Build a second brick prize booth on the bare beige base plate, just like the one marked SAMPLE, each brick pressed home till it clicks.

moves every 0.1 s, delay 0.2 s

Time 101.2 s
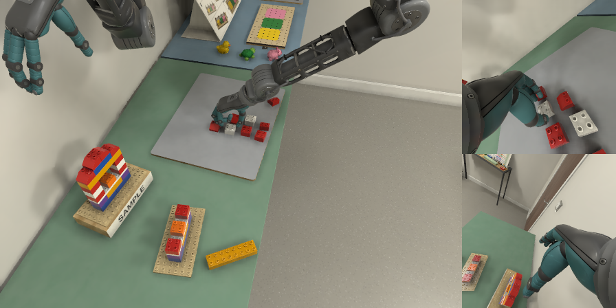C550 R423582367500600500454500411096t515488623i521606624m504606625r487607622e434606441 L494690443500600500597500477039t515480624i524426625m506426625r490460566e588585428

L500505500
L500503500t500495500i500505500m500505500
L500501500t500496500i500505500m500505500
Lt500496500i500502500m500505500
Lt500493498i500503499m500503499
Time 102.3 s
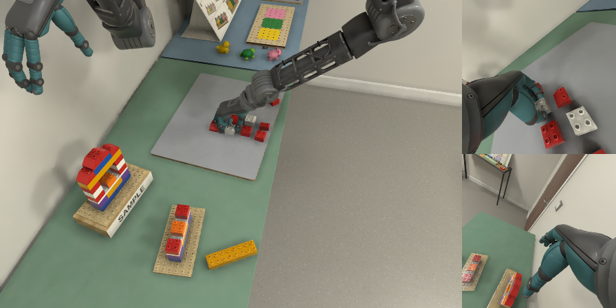C550 R423582367500600500454500411096t515488623i521606624m504606625r487607622e434606441 L495693443500600500597500477025t516473624i523432625m506432625r490460563e586587427

L497476491r500500497
L492474479e508495492
L486478464
L481484452500499500500i498522492r500499498
L480489447500498500500
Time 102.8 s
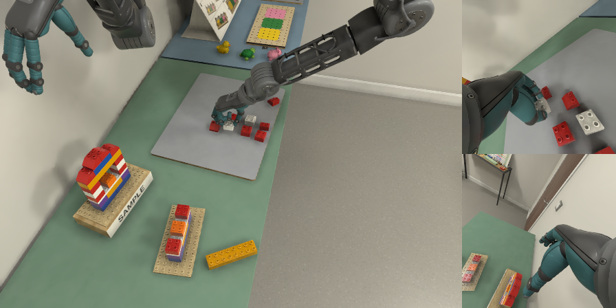C550 R424582367500600500454500411096t515488623i521606624m504606625r487607622e434606441 L493684439500600500597500477025t515473624i523432625m505433625r490460559e590585426

L480490448500497500500
L480491448r500499499
L479491447500498500500
L479491447500498500500
L480491448500497500500e486510473
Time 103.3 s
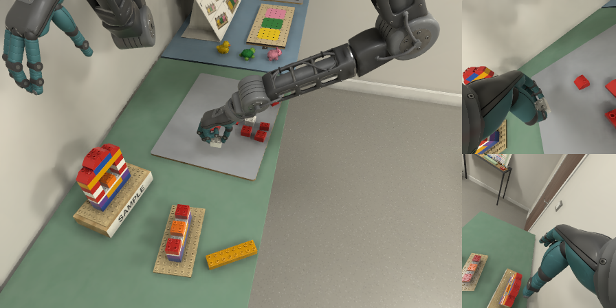C550 R423582367500600500454500411096t515488623i521606624m504606625r487607622e434606442 L483677410500600500598500480025t515473624i524433625m505433625r490458557e587592406

L481491447e485509474
L480491448500498500500
L479490447500497500500
L480491448
L481493449500498500500
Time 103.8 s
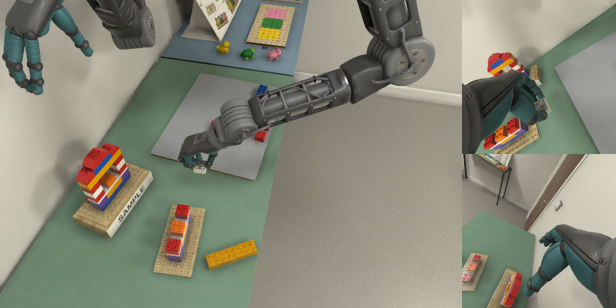C550 R423582367500600500454500411096t515488623i521606624m504606625r487607622e434606441 L473673382500600500599500485025t515473624i524433625m505433625r490458556e579596391

L483498455
L485504464
L491509477
L496511489
L500509498
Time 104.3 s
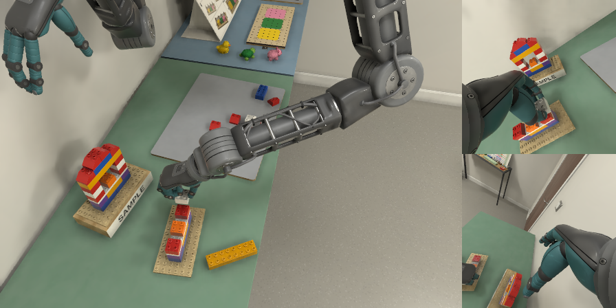C550 R423582367500600500454500411096t515488623i521606624m504606625r487607622e434606441 L465671360500600500599500487025t515473624i524433625m505433625r490458556e571598380

L500505501
hold
hold
hold
hold
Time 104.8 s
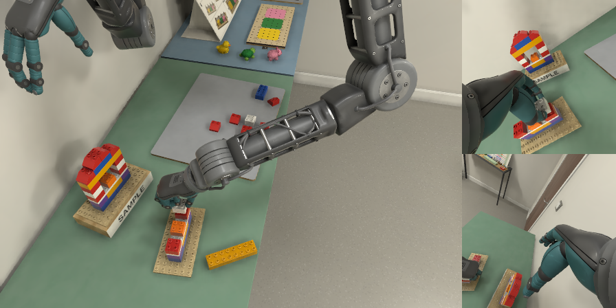C550 R423582367500600500454500411096t515488623i521606624m504606625r487607622e434606441 L464675357500600500599500487025t515473624i524433625m505433625r490458556e568598379

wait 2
L501503500501499501500
L502505500
L502506501
L500505501501500500500
L500504501
L500504500
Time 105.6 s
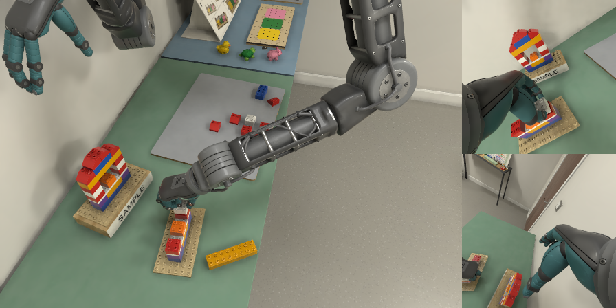C550 R423582367500600500454500411096t515488623i521606624m504606625r487607622e434606441 L465677358499600502599501488025t515473624i524433625m505433625r490458556e568599379

L501505500
L502507501
L503509501
L503509501
L503508501
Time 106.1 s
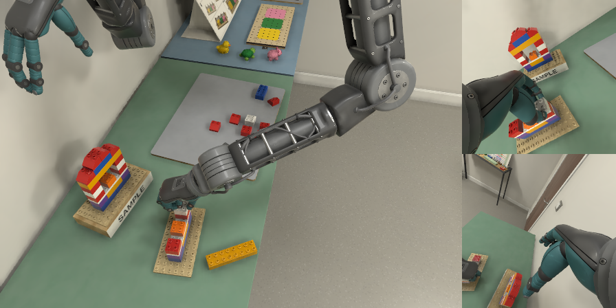C550 R423582367500600500454500411096t515488623i521606624m504606625r487607622e434606442 L465679358499600502599501488025t515473624i524433625m505432625r490458556e568599379

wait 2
L502504501t502479494i498511497m500510497
L500500500t500499500i500500501m500501500
L500500500t500502500i500498500m500498500
L500499500t500504500i500496500m500496500
L500494500t500507500i500493500m500493500r500501502
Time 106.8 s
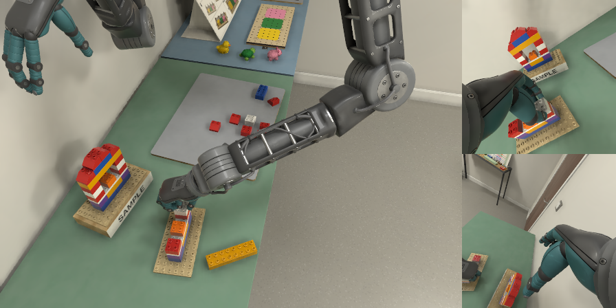C550 R423582367500600500454500411096t515488623i521606624m504606625r487607622e434606441 L465679358499600502599501488029t515475624i524431626m505431625r490458556e568599379

L501488502t500507500i500493500m500493500r500501505
L507484512t500504500i500498500m501498500r500502506
L513484524500501500500t500501500r500501506
L520489539500502500500t500499500r500501505
L524495547500502500500e528492525
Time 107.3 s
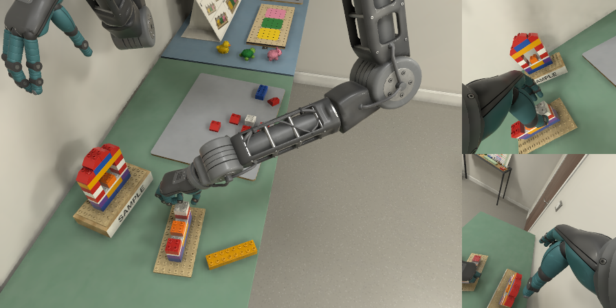C550 R423582367500600500454500411096t515488623i521606624m504606625r487607622e434606441 L467673363499600502599501487041t515482624i524425625m506425625r490460562e573597381

L527500551500503500500r500500502e527490528
L526502551500503500500
L526502551500504500500
L526502552500504500500
L527502552499504500500
